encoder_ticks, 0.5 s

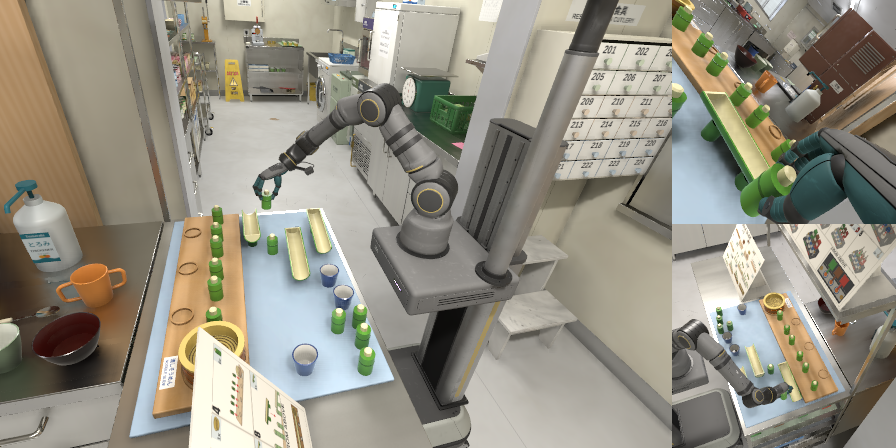R joints 41 37 -15 95 -103 -54 65, 468 -304 108, 23 5 -97, 95 20 23, 25, tips 12 17 105, 19 56 106, 3 54 105. Torso joints 579. Base. Camera 534 706 651, -25 -81 -54, -97 25 6
2512,2467,1880,3125,873,1435,2787,25,12,17,105,19,56,106,3,54,105,579,0,0,2048

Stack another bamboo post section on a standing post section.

2376,2604,1847,2812,806,1527,3121,10,15,33,101,18,45,103,3,51,104,579,0,0,2048
